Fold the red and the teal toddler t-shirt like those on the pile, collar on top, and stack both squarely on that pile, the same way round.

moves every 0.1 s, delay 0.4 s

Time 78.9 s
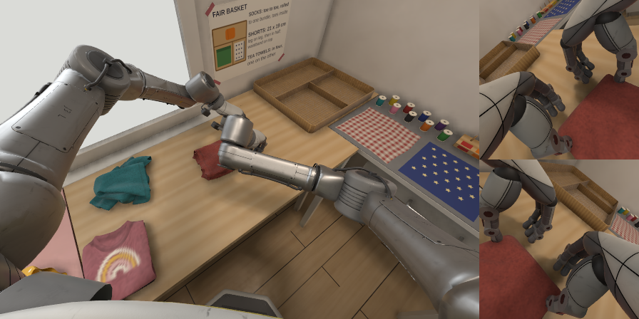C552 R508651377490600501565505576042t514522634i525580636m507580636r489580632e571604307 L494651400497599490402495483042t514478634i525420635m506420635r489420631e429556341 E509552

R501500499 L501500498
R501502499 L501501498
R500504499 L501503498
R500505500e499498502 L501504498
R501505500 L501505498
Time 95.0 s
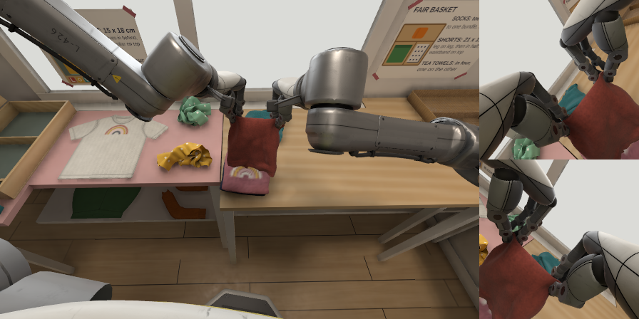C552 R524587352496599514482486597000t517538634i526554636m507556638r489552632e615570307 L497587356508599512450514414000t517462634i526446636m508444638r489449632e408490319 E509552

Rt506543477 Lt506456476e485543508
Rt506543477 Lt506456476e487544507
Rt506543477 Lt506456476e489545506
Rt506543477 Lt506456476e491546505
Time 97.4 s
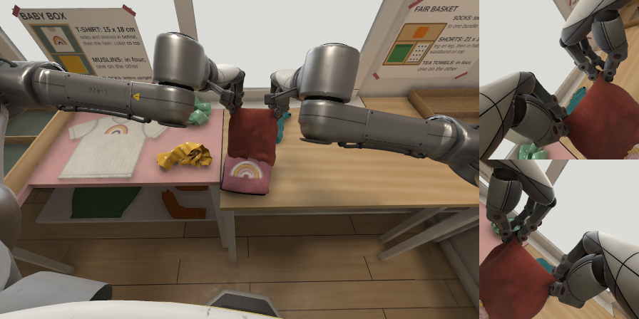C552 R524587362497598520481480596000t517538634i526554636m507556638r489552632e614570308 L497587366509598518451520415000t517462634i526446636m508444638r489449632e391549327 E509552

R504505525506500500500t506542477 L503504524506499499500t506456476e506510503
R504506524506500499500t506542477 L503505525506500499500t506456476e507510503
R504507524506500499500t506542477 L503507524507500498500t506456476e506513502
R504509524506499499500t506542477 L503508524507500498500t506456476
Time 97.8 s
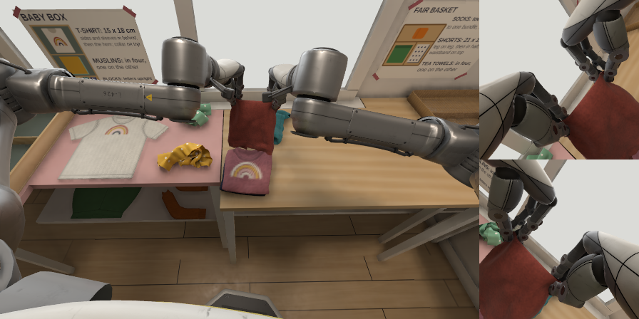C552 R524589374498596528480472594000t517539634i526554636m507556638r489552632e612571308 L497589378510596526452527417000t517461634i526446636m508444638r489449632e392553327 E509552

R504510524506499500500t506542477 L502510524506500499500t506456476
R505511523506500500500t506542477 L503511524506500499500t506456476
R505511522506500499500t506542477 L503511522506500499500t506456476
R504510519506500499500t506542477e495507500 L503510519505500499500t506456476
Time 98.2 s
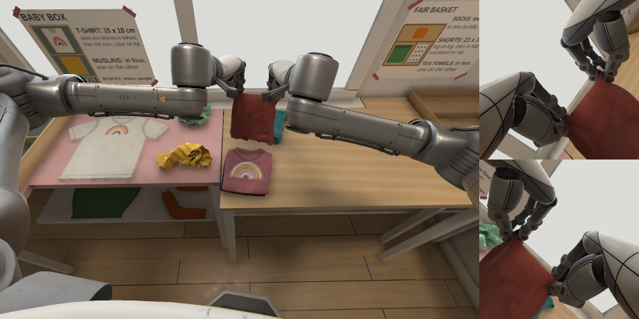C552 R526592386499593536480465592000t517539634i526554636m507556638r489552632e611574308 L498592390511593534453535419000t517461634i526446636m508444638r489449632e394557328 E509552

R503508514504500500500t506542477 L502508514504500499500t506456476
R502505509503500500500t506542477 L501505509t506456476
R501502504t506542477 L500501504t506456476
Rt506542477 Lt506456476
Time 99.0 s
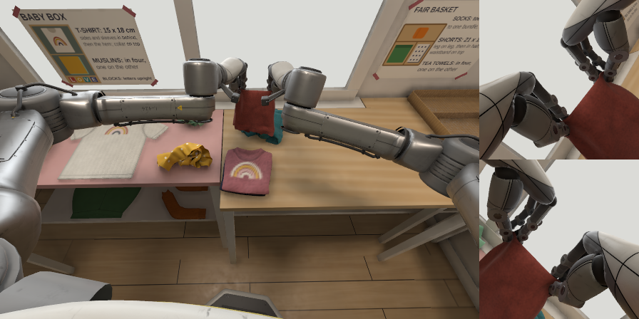C552 R527600402500589546479455587000t517539634i526554636m507556638r489552632e607580308 L500600405513589544453544424000t517461634i526446636m508444638r489449632e399567329 E509552

Rt506542477 Lt506456476
R501499498t506542477 Lt506456476
Rt506542477 Lt506456476
Rt506542477 Lt506456476
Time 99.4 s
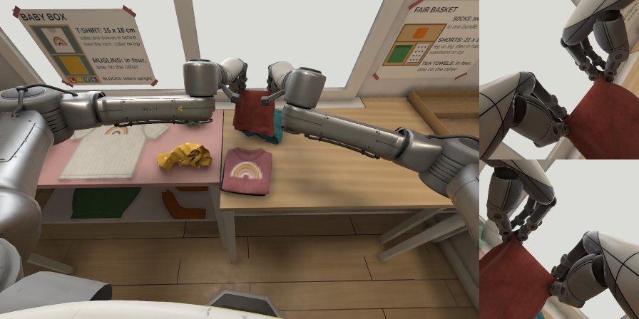C552 R527600402500589546479455587000t517539634i526555636m507556638r489552632e607580308 L500600406513589544453545424000t517461634i526446636m508444638r489449632e400567329 E509552

Rt506542477 Lt506456476
Rt506542477 Lt506456476
Rt506542477 Lt506456476
Rt506542477 Lt506456476
R501502499t506542477 L500502498t506456476
R500507498t506542477 L500506498t506456476
R500512497t506542477 L499512498t506456476
R500515496t506542477 L499516497t506456476
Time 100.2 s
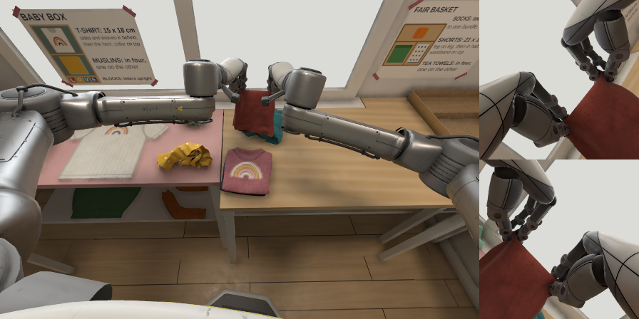C552 R528600402500589546479455587000t517539634i526555636m507556638r489552632e607580308 L500600406513589545453545424000t517461634i526446636m508444638r489449632e400567329 E509552

R499517495t506542477 L499517494t506456476e501512497
R499517493t506542477 L498517492t506456476e499511496
R498515490t506542477 L497515491t506456476e499512495
R498513488t506542477 L497513489500499500500t506456476e498511495
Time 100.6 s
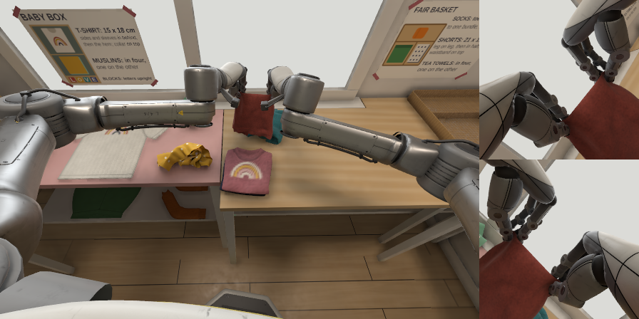C552 R527604401500589546479455587000t517539634i526555636m507556638r489552632e607582307 L500604405513589544453545424000t517461634i526446636m508444638r489449632e400570329 E509552

R497511485500499500500t506542477 L497511485t506456476e497512494
R497509482t506542477 L497509482t506456476e496510494
R498505481501499500500t506542477 L497505480501500500500t506456476e494507494
R498502480t506542477 L497502479t506456476e494505494
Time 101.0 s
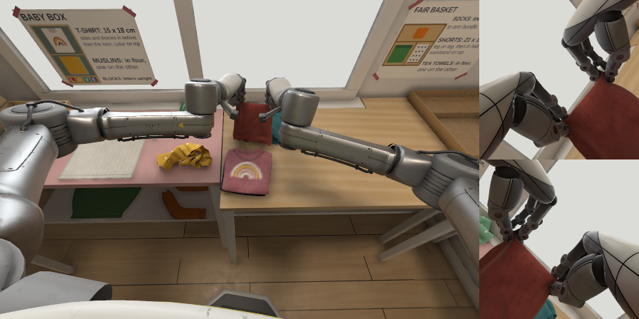C552 R527612398500589546479455587000t517539634i526555636m507556638r489552632e606587305 L499611402513589545453545424000t517461634i526446636m508444638r489449632e399575327 E509552

R498501479501500500500t506542477 L497501479501500500500t506456476e494505494
R498500479t506542477 L497501479t506456476e495505494
R498502479t506542477 L498502479501500500500t506456476e495506494
R498502480501500500500t506542477 L498502480t506456476e495506494
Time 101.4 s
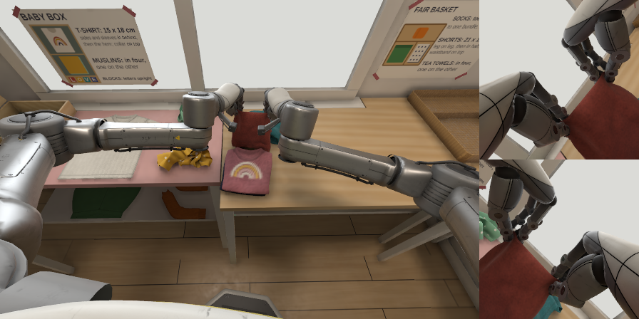C552 R525615391500588547478454586000t517539634i526555636m507556638r489552632e608591302 L498614395512588545454546424000t517461634i526446636m508444638r489449632e396578324 E509552

R498503480t506542477 L497503480t506456476e495507494
R498504479t506542477 L497504480501500500500t506456476e496507494
R498505480t506542477 L498505480t506456476
R498505480501500499500t506542477 L498506480t506456476
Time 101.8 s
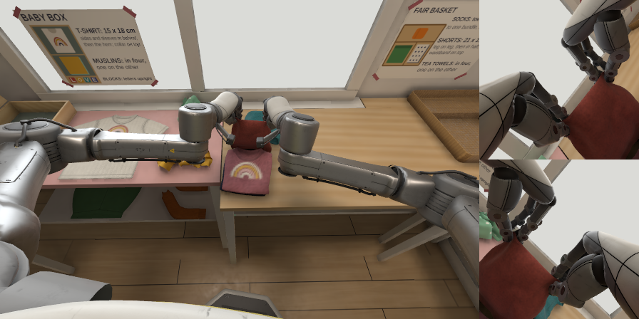C552 R524616382500588548479453586000t517539634i526555636m507556638r489552632e609595299 L497616386513587547454547425000t517461634i526446636m508444638r489449632e393581321 E509552

R498506480t506542477e502506493 L498506481t506456476
R498507481t506542477e502505494 L498507481501500500500t506456476
R498509482501500500500t506542477 L498508482t506456476
R498510483t506542477 L498510482501500500500t506456476
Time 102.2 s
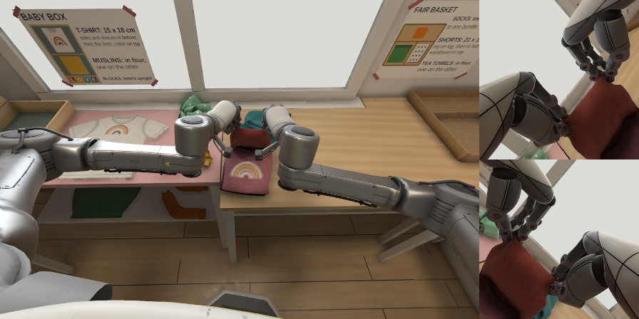C552 R523618374500587549479452585000t517539634i526555636m507556638r489552632e610598296 L496618378513587548454548425000t517461634i526446636m508444638r489449632e391584318 E509552

R499510483501499500500t506542477 L498511483t506456476
R499511484501499500500t506542477 L498512484501500500500t506456476
R499508489501500500500t506542477 L499507489t506456476e499506495
Rt506542477 L500502496501500500500t506456476
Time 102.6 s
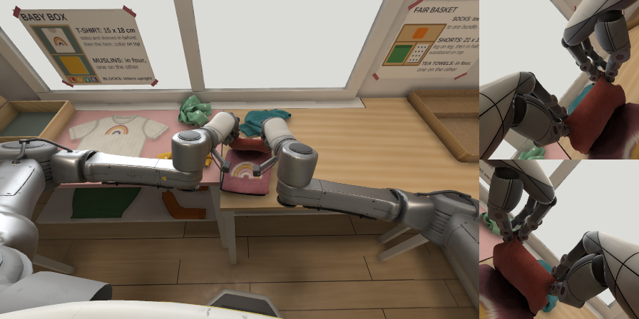C552 R522621366500586550479451584000t517539634i526555636m507556638r489552632e611602292 L495621370513586549454549426000t517461634i526446636m508444638r489449632e389588314 E509552

Rt506542477 Lt506456476
Rt506542477 Lt506456476
Rt506542477 Lt506456476
Rt506542477 Lt506456476
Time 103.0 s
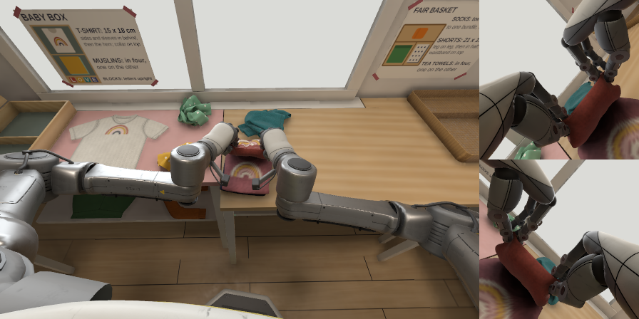C552 R521625361500586552478450584000t517539634i526555636m507556638r489552632e611607288 L494625365513586550454550426000t517461634i526446636m508444638r489449632e388593310 E509552

R500501496t506542477 L499501496t506456476
R500506490501500499500t506542477 L498506490501500500500t506456476
R499511485t506542477e501507492 L498511485t506456476
R498513484502500500500t506542477e501507491 L498513484501500500500t506456476
R498513484t506542477 L498513485502500500500t506456476
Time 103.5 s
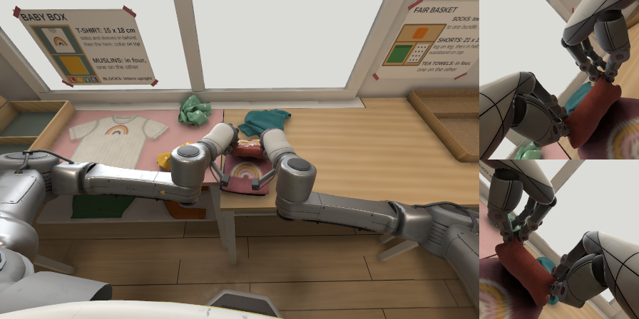C552 R521626361500586551478450584000t517539634i526555636m507556638r489552632e611607288 L494625365513586550454550426000t517461634i526446636m508444638r489449632e388593310 E509552

R499514485501499500500t506542477 L499514485t506456476e499510491
R499513485501499500500t506542477 L499514485501500500500t506456476e499510491
R499513485502500500500t506542477 L498513485501500499500t506456476e499510490
R498513484t506542477 L498513484502500499500t506456476e498510488
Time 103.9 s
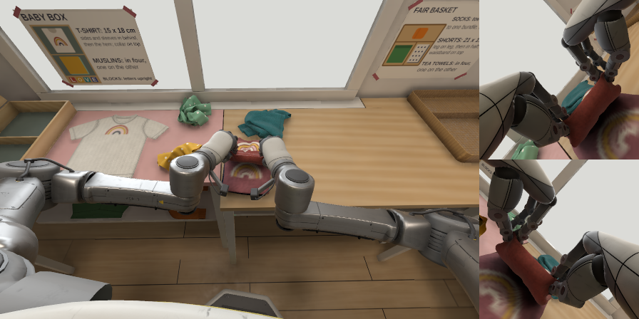C552 R521630357501585553478448583000t517539634i526555636m507556638r489552632e611610285 L493630360513585551454551427000t517461634i526446636m508444638r489449632e388597307 E509552

R498512484502500499500t506542477 L498512484502500500500t506456476
R499510483t506542477 L498511483502500500500t506456476
R499509483502500500500t506542477 L498509484502500500500t506456476
R499507485502500500500t506542477 L498507485502500500500t506456476
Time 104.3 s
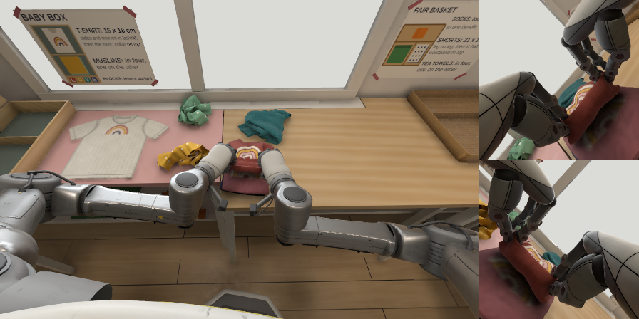C552 R520636350500584555478447582000t517539634i526555636m507556638r489552632e611614279 L493636354514584553455553428000t517461634i526446636m508444638r489449632e387601302 E509552

R499505488t506542477 L498505488t506456476
R499503492501500500500t506542477 L499503492501500500500t506456476
Rt506542477 Lt506456476
Rt506542477 Lt506456476
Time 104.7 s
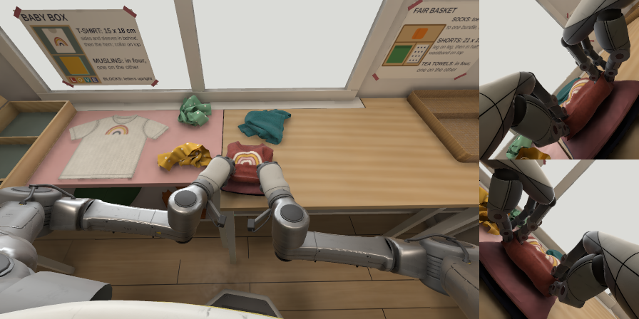C552 R519641344501582557478444580000t517539634i526555636m507556638r489552632e610618274 L492641348514582555455555430000t517461634i526446636m508444638r489449632e386606296 E509552

Rt506542477 Lt506456476
Rt506542477 Lt506456476
Rt506542477 Lt506456476
R501500498t506542477 L500500498t506456476
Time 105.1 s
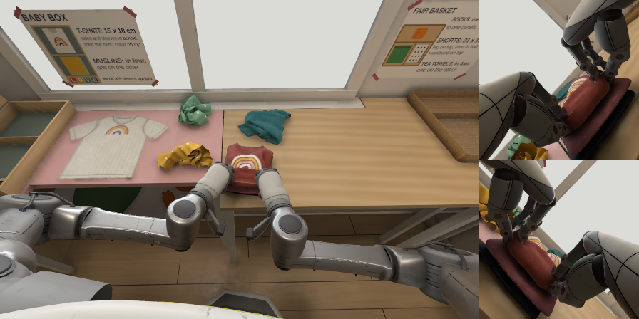C552 R519643341501581558478443579000t517539634i526555636m507556638r489552632e610620271 L492643344514581557455556431000t517461634i526446636m508444638r489449632e386608294 E509552

R501500497t506542477 L500501497t506456476
R500501497t506542477 L500501497t506456476
R500501497t506542477e502498503 L499501497t506456475
R500500497t506542477e502498503 L499501497t506456475
R500500497t506542477 L500501497t506456475
Rt506542477 Lt506456476
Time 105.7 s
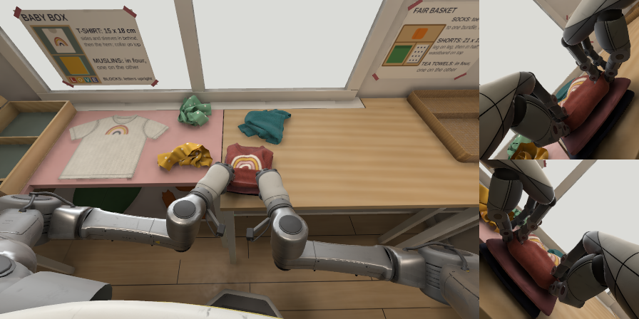C552 R519643340501581558478443579000t517539634i526555636m507556638r489552632e610620271 L492643344514581557455556431000t517461634i526446636m508444638r489449632e386608293 E509552

R501500498t506542477 Lt506456476
Rt506542477 Lt506456476
Rt506542477 Lt506456476
Rt505539479i492474487m498483490r500501500 Lt506458478i492525487m497517490r500499500
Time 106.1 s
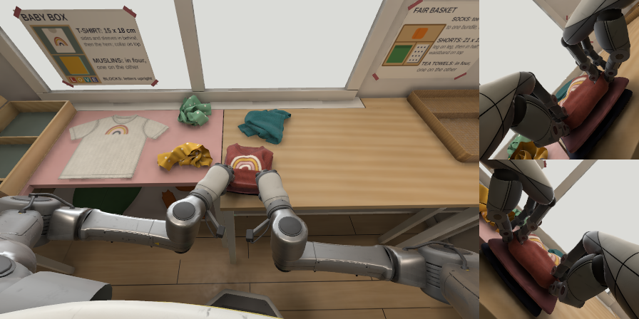C552 R519643339501581558478443579000t517539634i527555636m507556638r489552632e610620271 L491643343514581557455556431000t517461634i526445636m508444638r489449632e386609293 E509552

Rt502523490i496489494m499496495r500509501 Lt502475489i496511495m498504495r500490501
Rt499498498i499510499m500510496r500522502 Lt499501498i500490499m499488498r500482501
Rt497485501i500519500m501523501r500522500 Lt498514500i500481500m499482498r500480500
Rt497481502i499521500m500519499r500516499 Lt497518501i499479500m499481499
Ri498515499r500507498 Lt497515501i498484499m499488499r500490499
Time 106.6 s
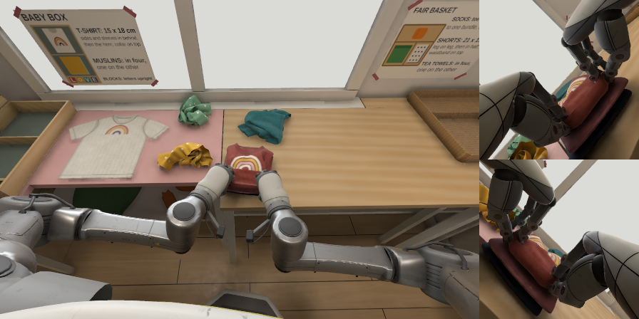C552 R519643339501581558478443579000t517539634i526555636m506556638r489552632e610620271 L492643343514581557455556431001t517461634i526445636m508444638r489448632e386609293 E509552

Rt499491500i499504499m500502498 Lt498510501i499495499m500496500
Rt500499500 Lt498509501i500501499
Rt500502500m500499500 Lt498509501m500501500
Ri500499500
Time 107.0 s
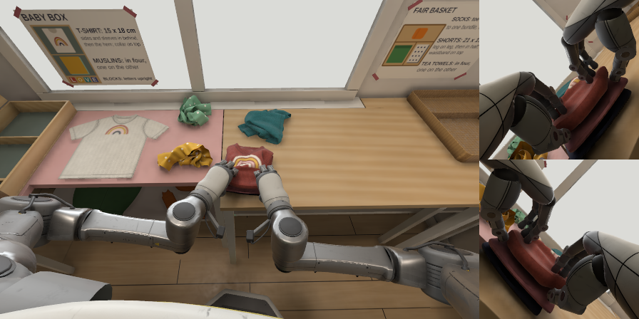C552 R519643339501581558478443579034t515527634i526576636m507577636r489576632e610620271 L491643343514581557455556431029t515469633i525424636m507424636r489427632e386609293 E509552

Lt499509501
hold
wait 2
Lt499507501
hold
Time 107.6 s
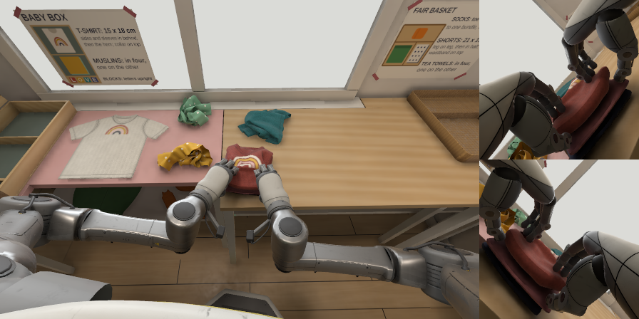C552 R519643339501581558478443579036t514525634i525577635m507577635r489577631e610620271 L491643343514581557455556431035t514475634i525423635m506423635r489423631e386609293 E509552

R500499498 L500500498
R500498496 L499499495e499498502
R500496492499500500500 L498497492499500500500
R500494489 L498494490
R501491489499500500500 L497492489499500500500t500501500
R502489490499500500500 L496489491499500500500t501495500
R504487493497500500500 L495487494498500501500
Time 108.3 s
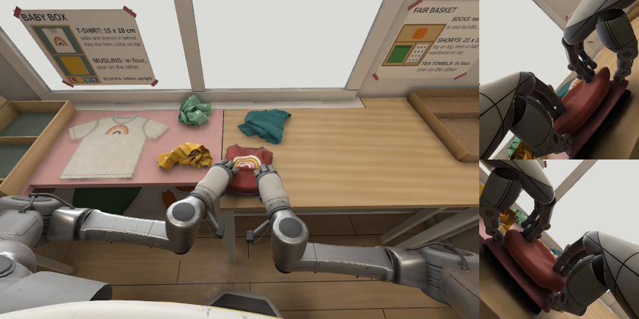C552 R519643339501581558478443579036t514525634i525577635m507577635r489577631e610620271 L491643342514581557455556430037t514476634i525423635m506423635r489423631e385608293 E509552

R505486496495500500500e506492506 L494485498496500501500t501495499
R508483500494500501500e508488509 L493483502493500501500
R512479504492500502500e510486511 L490480507491500501500t500499500
R515478506490500501500e512483513 L489477509490500501500
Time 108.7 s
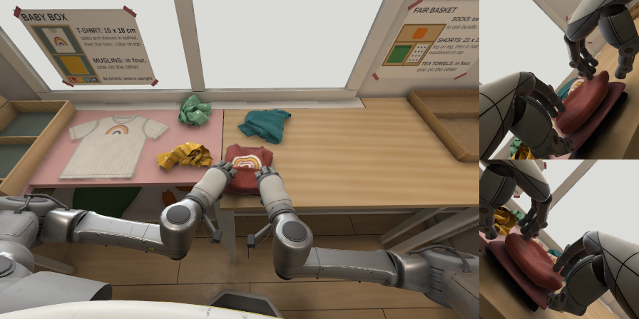C552 R519639335501582557478445580036t514525634i525577635m507577635r489577631e611621270 L490640339514582555455555429041t514480635i525423635m506423635r489423631e384607292 E509552

R517476508490500501500e514479514 L487476511490500502500
R518476510490500501500e515476514 L486476514490500502500
R518477512489500502500e516473515 L486477516490500502500
R519478515489500502500e516470515 L487477519489500502500
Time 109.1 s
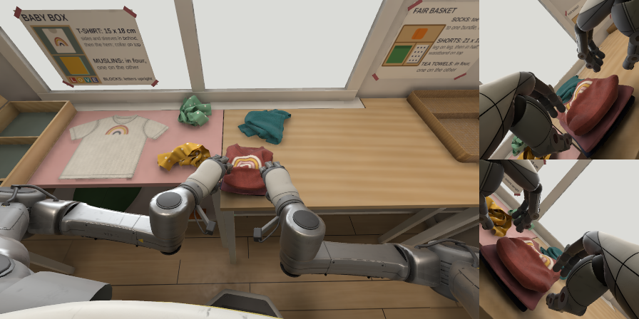C552 R523633334500587548478453585036t514525634i525577635m507577635r489577631e614616273 L486633339513588547454547424036t514475634i525423635m506423635r489423631e380601295 E509552

R521478519489501501500e517467515 L487478524489500502500
R521478522489500501500e517465514 L486479527489500502500
R521480523490500501500e515466512 L486480528490499501500
R519482521491500501500e514470509 L488481526491499501500
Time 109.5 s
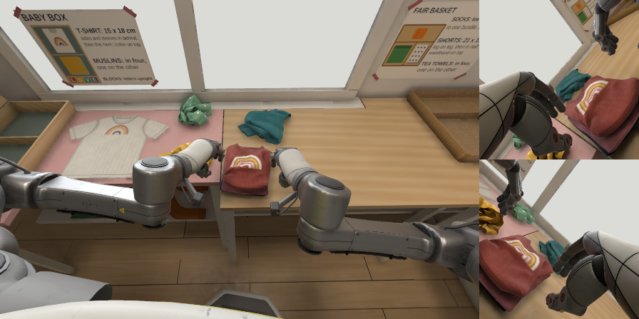C552 R530623338498594534479467592036t514525634i525577635m507577635r489577631e621606279 L480624345511594532453533418036t514475634i525423635m506423635r489422631e374584302 E509552

R514487517493500502500e509478506 L492485520493500501500
R509491511496500501500 L495490513496500500500
R505495505
hold
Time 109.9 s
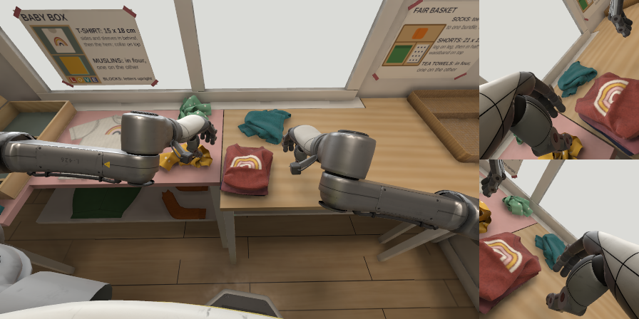C552 R539615347496598517479482596036t514525634i525577635m507577635r489577631e628592284 L474615356508598516453518414036t514475634i525423635m506423635r489422631e371565306 E509552

R500499498
L500499499
hold
hold
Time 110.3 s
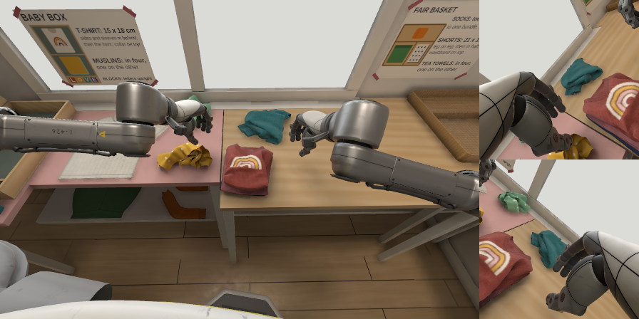C552 R543611353495599510479489597036t514525634i525577635m507577635r489577631e630585286 L471611362508599509453511413036t514475634i525423635m506423635r489422631e370557307 E509552

R500500499 L499500499
R499500499 L499501499
R499500499
hold
hold
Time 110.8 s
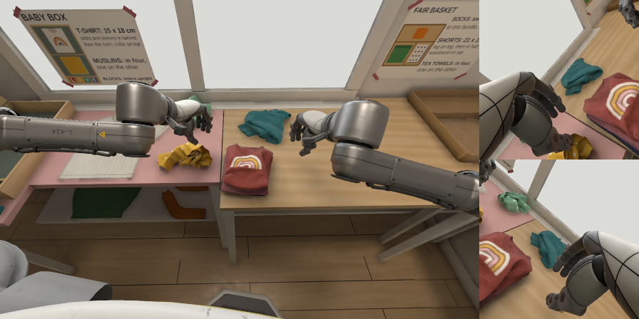C552 R543611353495599510479489597036t514525634i525577635m507577635r489577631e630585286 L471611362508599509453512413036t514475634i525423635m506423635r489422631e370557307 E509552

hold
Rt501506500i501509501m500503501
Rt504526498i502533498m500518505r500510502
Rt510552488i503554488m499549500r498530501
Rt514569470i503559476m498567487r495562487
Rt512554469i502540477m498560477r493563476
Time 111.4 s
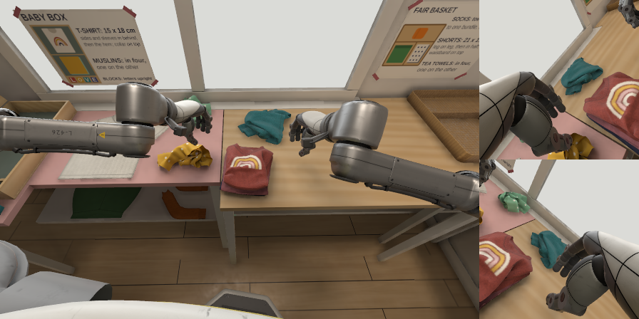C552 R543611353495599510479489597036t514525634i525577635m507577635r489577631e630585287 L471611362508599509453512413036t514475634i525423635m506423635r489422631e370557307 E509552

Rt506528480m499539475r494544475
Rt502507494i500507493r497518485
Rt501504496i500506493m500508492r499506493
Ri500505494
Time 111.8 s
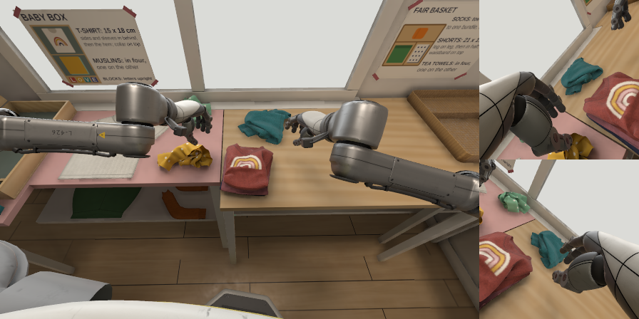C552 R543611353495599510479489597038t523573625i528631625m506625636r487611632e630585287 L471611362508599509453512413036t514475634i525423635m506423635r489422631e370557307 E509552

R496504498501501500500
R491510496503502500500r500501499
R485517495505503500500 L500499499
R479524493507503500500
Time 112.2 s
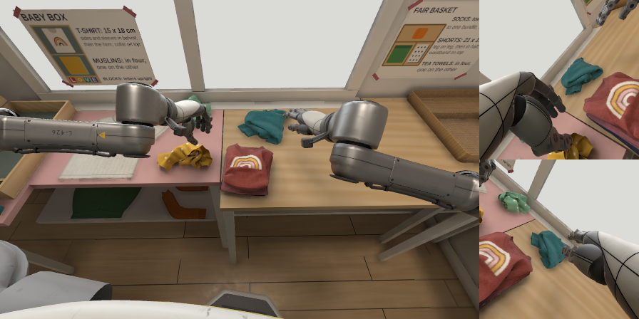C552 R543611353495599510479489597040t530601605i529652608m505664612r481655607e630585286 L471611362508599509453512413036t514475634i525423635m506423635r489422631e370557307 E509552

R476528493508504500500
R475530493509504500500
R475530493509505500500e475533493
R477529493509505501500e476529493
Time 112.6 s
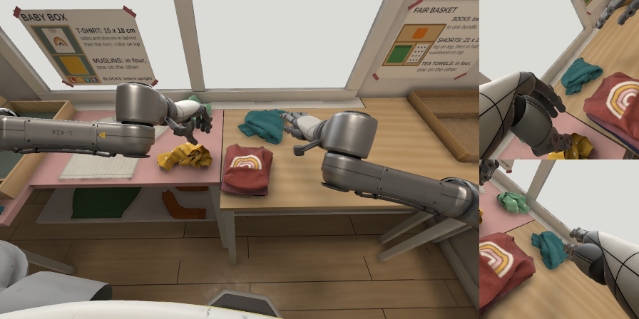C552 R539616352495599514482485597040t530604601i529655604m505665611r481656605e626591286 L471611362508599509453512413036t514475634i525423635m506423635r489422631e370557307 E509552

R478528494507503501500
R479526496504501500500
R481524497502501500500
R483524497
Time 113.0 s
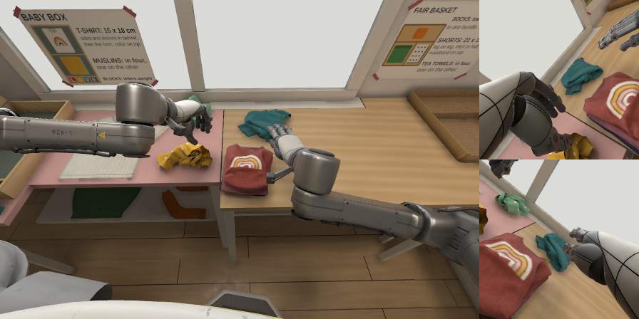C552 R529628350496596527489473595040t530604601i529655604m505665611r481656605e615606284 L471611362508599509453512413036t514475634i525423635m506423635r489422631e370557307 E509552

R489522497e490508497
R495519498
R499517499
R500517499
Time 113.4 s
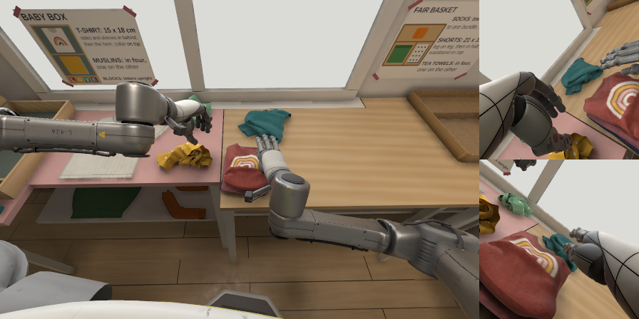C552 R519640349497594534492466594040t530604601i529655604m505665611r481656605e606616281 L471611362508599509453512413036t514475634i525423635m506423635r489422631e370557307 E509552

R501515499
R501512499
R501509499
R501506499
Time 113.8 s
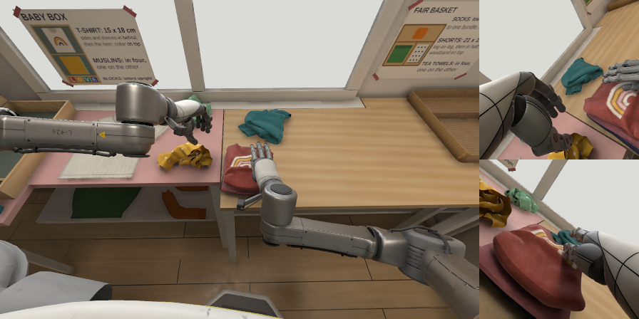C552 R516649348497594534492466594040t530604601i529655604m505665611r481656605e603620279 L471611362508599509453512413036t514475634i525423635m506423635r489422631e370557307 E509552

R501503499
hold
R501500499
hold
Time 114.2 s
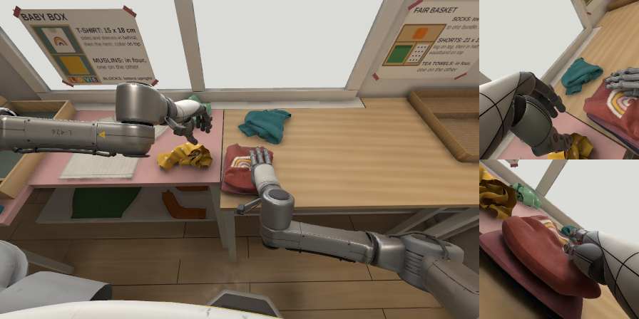C552 R516655348497594534492466594039t530605601i529655604m505665611r481656605e602621277 L471611362508599509453512413036t514475634i525423635m506423635r489422631e370557307 E509552

hold
R500501499
R500502499t500498502e501497503
R501503499
R501503499t499497503
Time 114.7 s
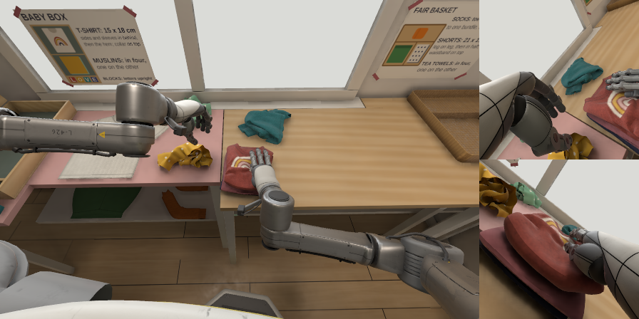C552 R516656348497594534492465594038t531606600i529655604m505665611r481656605e602622276 L471611362508599509453512413036t514475634i525423635m506423635r489422631e370557307 E509552

R501503499
R501503499t499496504
Rt499496505
Rt499495506
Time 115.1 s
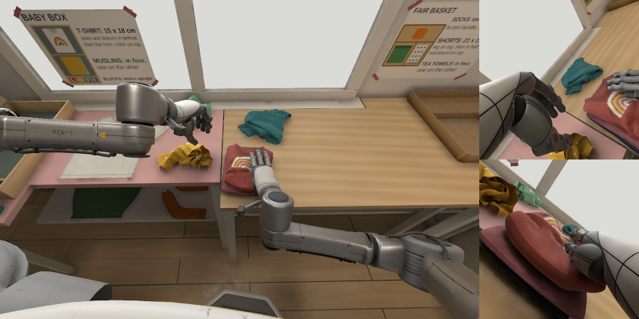C552 R516657348497594535492465593038t531606599i529655604m505665611r481656605e603621277 L471611362508599509453512413036t514475634i525423635m506423635r489422631e370557307 E509552

hold
Rt498495507
R501501499
R500493499t498494507
R499484499t498494507
